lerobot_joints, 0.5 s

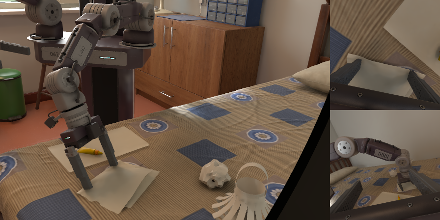R joints 28 53 103 71 94 29, 436 -111 877, 16 99 -7, 98 -16 -11, 110. L joints -11 80 49 -31 53 103, 587 191 617, 12 39 -91, -95 30 0, 110. Torso joints 501. Camera 1282 425 1112, -92 -9 -39, -12 99 4
{"right_j1.pos": 28.3, "right_j2.pos": 53.1, "right_j3.pos": 103.2, "right_j4.pos": 70.7, "right_j5.pos": 93.9, "right_j6.pos": 28.7, "right_grip.pos": 100, "left_j1.pos": -11.1, "left_j2.pos": 79.6, "left_j3.pos": 49.2, "left_j4.pos": -30.6, "left_j5.pos": 52.5, "left_j6.pos": 102.9, "left_grip.pos": 100, "t1.pos": 501.3}

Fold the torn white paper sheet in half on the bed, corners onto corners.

{"right_j1.pos": 28.3, "right_j2.pos": 53.0, "right_j3.pos": 103.4, "right_j4.pos": 70.6, "right_j5.pos": 93.9, "right_j6.pos": 28.5, "right_grip.pos": 100, "left_j1.pos": -11.4, "left_j2.pos": 69.3, "left_j3.pos": 60.1, "left_j4.pos": -30.7, "left_j5.pos": 52.2, "left_j6.pos": 103.5, "left_grip.pos": 100, "t1.pos": 501.3}
